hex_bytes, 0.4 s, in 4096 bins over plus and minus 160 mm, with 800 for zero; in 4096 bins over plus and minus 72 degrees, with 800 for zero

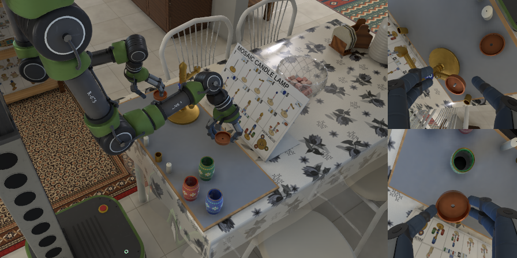R 139 965 896, 0 100 0, -94 0 34, 51, tips 0 -34 145, 12 34 146, -12 34 147. L -134 971 1127, 46 88 6, -88 44 18, 67, tips 0 43 145, 12 -41 146, -12 -41 147. Base. Camera 1892, 2 72 69, 100 -3 0

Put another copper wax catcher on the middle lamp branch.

6259EA5757FD800739B7080080080080080080080080080083986981B8187A255F76E800800800800800800800800800800800800
